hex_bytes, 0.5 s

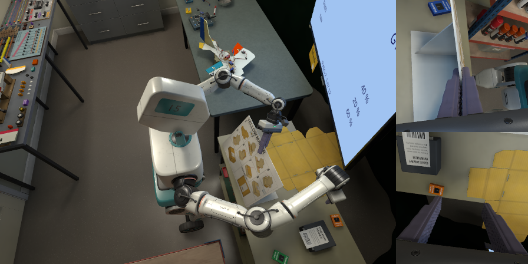R 483 1004 269, 26 97 5, -21 0 98, 70. L 256 1067 506, -28 75 -60, -84 -50 -23, 3. Base. Camera 1303, -6 86 51, 100 7 0

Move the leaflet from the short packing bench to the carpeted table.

80080080080080080073F8418BD6858288257C3FD0800800800
